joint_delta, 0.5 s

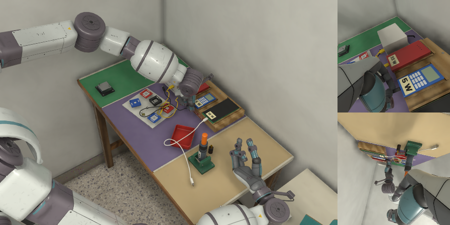R joints 41 30 -1 56 -53 96 -69, 748 -356 253, 32 65 69, -17 76 -63, 12, tips 21 35 153, 23 81 155, 9 55 93. L joints 91 10 -112 59 -106 78 -28, 825 37 41, 16 -26 -95, 2 -96 27, 0, tips 15 -54 132, 28 -66 136, 9 -55 80. Torso joints 552. Base. Camera 87 -815 1234, 40 55 -74, 82 -58 1

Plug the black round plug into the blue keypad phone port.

R500500500500500500500501t500500500i500501500m500500500 L501500501504501502497500t510490494i502511493m500501503 B500500500
